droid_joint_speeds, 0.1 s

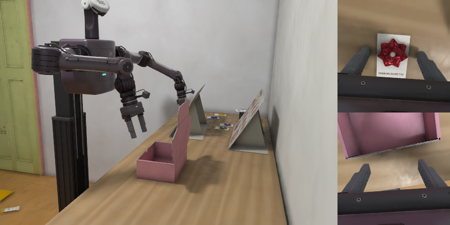R joints 97 73 -102 129 -76 -17 150, 424 -275 151, 31 -3 -95, -9 -100 0, 85. L joints 71 83 -102 56 -47 19 77, 405 693 20, 26 2 -97, 8 -100 1, 85. Torso joints 741. Base. Camera 860 -1332 503, -27 94 -23, 96 28 2

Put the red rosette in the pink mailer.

[0.00, 0.00, 0.00, 0.00, 0.00, 0.00, 0.00, 0.23, -0.12, 0.01, -0.01, 0.05, 0.21, -0.04, 0.09, 0.50, 0.000, 0.000, 0.000, 0.00]
